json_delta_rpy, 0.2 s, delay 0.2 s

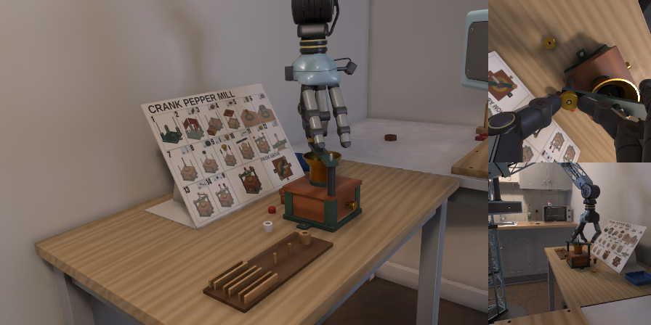R 657 311 998, 0 0 -100, -98 -20 0, 20, tips 0 -23 176, 30 99 175, 0 20 178, -30 107 171. Base. Camera -302 478 1212, 96 0 -28, -2 -100 -6

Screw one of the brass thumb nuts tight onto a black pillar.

{"arm": {"position": {"x": 0.0, "y": 0.0, "z": 0.4}, "rotation": {"roll": 0.0, "pitch": 0.0, "yaw": 6.5}, "thumb": {"thumb_x": 0.0, "thumb_y": -7.5, "thumb_z": 2.5}, "middle": {"middle_x": 0.0, "middle_y": 8.1, "middle_z": 3.0}}}
